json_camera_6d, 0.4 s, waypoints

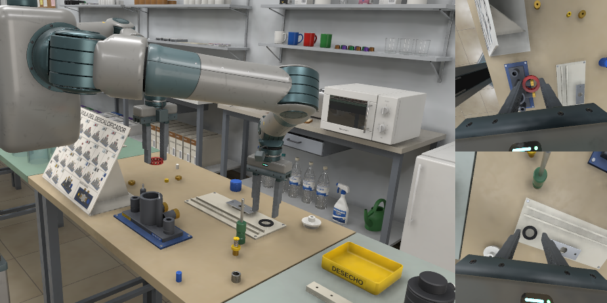R 115 180 1308, -5 96 28, -82 -20 54, 58. L -224 19 1327, -5 96 29, 74 -16 65, 45. Base. Camera 590, 5 -96 -28
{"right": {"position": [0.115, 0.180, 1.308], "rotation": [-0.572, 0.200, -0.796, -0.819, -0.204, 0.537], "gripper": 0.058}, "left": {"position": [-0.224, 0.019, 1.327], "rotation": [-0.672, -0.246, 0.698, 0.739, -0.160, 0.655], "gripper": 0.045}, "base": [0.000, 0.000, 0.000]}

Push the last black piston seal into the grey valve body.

{"right": {"position": [0.115, 0.180, 1.308], "rotation": [-0.571, 0.201, -0.796, -0.819, -0.203, 0.536], "gripper": 0.058}, "left": {"position": [-0.219, 0.070, 1.239], "rotation": [-0.679, -0.238, 0.695, 0.733, -0.158, 0.662], "gripper": 0.038}, "base": [0.000, 0.000, 0.000]}
